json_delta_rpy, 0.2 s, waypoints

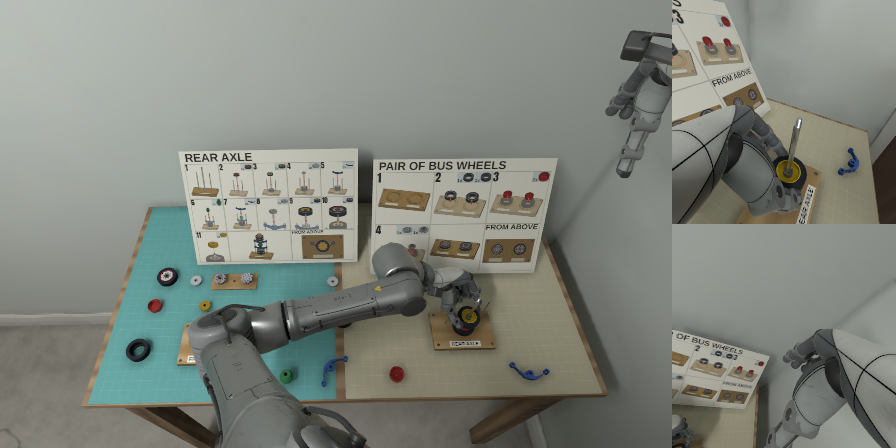R 605 47 554, 0 0 -100, 100 0 0, 104, tips 9 -10 133, 25 112 135, 7 113 135, -11 113 131. L 535 110 82, -26 -59 -76, -91 41 0, 29, tips 13 -18 134, 16 -77 136, 7 -48 68, -11 -46 60. Base. Camera 80 224 908, 55 25 -80, 40 -92 -1

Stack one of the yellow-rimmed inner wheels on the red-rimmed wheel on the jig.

{"right": {"position": {"x": 0.2, "y": -0.7, "z": -0.1}, "rotation": {"roll": 0.1, "pitch": 0.0, "yaw": 0.0}}, "left": {"position": {"x": 0.0, "y": 0.0, "z": -22.0}, "rotation": {"roll": -0.1, "pitch": 0.0, "yaw": -1.1}, "grip": 0.13, "thumb": {"thumb_x": 1.0, "thumb_y": -13.6, "thumb_z": -2.0}, "index": {"index_x": 1.7, "index_y": 14.5, "index_z": -3.0}, "middle": {"middle_x": 0.0, "middle_y": 0.5, "middle_z": 0.4}, "ring": {"ring_x": 0.0, "ring_y": 0.6, "ring_z": 0.2}}, "base": {"forward": -0.3, "left": 0.3, "turn_left": 0.0}}
